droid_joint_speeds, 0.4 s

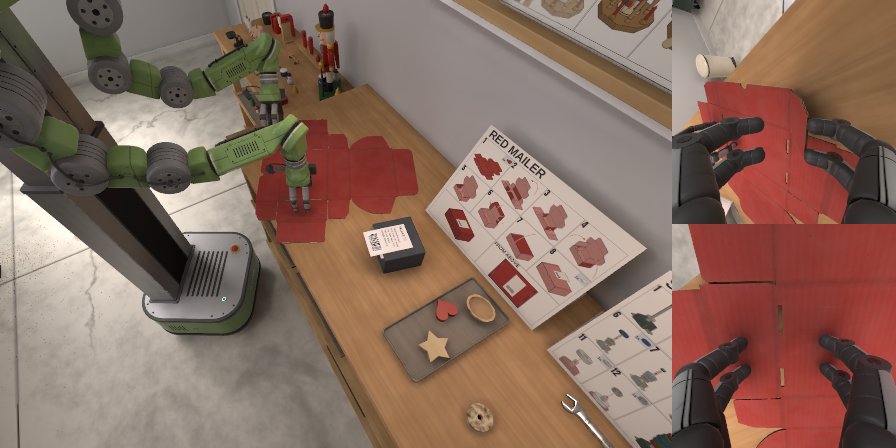R joints -20 12 42 44 42 -121 -30, 547 -21 17, 1 1 -100, -3 100 1, 79, tips 18 -48 147, 18 47 147, -18 51 147, -18 -49 147. L joints 26 -19 61 62 100 -155 -37, 432 228 63, 1 -56 -83, -1 83 -56, 41, tips 18 30 129, 18 -27 130, -18 -28 130, -18 30 129. Torso joints 724. Base. Camera 699 -710 870, -4 56 -82, 100 3 -4

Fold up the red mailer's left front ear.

[0.00, 0.00, 0.00, 0.00, 0.00, 0.00, 0.00, 0.33, 0.000, 0.000, 0.000, 0.000, 0.000, -0.002, 0.000, -0.009, 0.000, 0.000, 0.000, 0.000, -0.61, -0.15, -0.10, 0.55, -0.83, 0.23, 0.23, 0.67, 0.000, 0.000, 0.000, 0.000, 0.000, 0.000, 0.000, 0.000, 0.000, 0.000, 0.002, 0.001, -0.001, 0.000, 0.000, 0.000]
